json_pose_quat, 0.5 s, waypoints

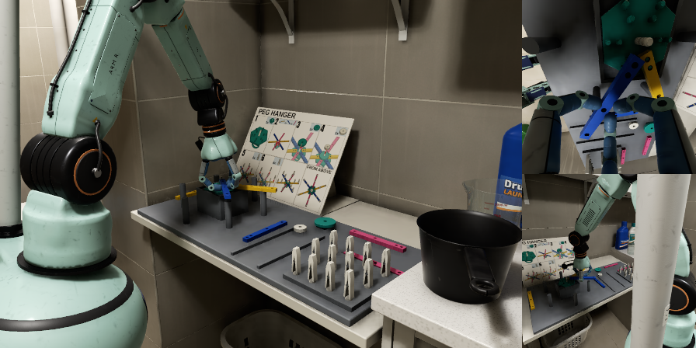R 399 109 113, 12 -9 -99, 83 -53 16, 16, tips 0 -19 133, 12 9 131, -11 9 131. Base. Camera -288 -783 479, 65 71 -28, 73 -68 -2
{"arm": {"position": [0.399, 0.109, 0.113], "rotation": [0.071, 0.875, 0.478, 0.032], "gripper": 0.016, "thumb": [0.000, -0.019, 0.133], "index": [0.012, 0.009, 0.131], "middle": [-0.011, 0.009, 0.131]}, "base": [0.000, 0.000, 0.000]}

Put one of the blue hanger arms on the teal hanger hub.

{"arm": {"position": [0.399, 0.109, 0.109], "rotation": [0.067, 0.875, 0.478, 0.036], "gripper": 0.001, "thumb": [0.000, -0.015, 0.131], "index": [0.010, 0.006, 0.130], "middle": [-0.010, 0.006, 0.129]}}
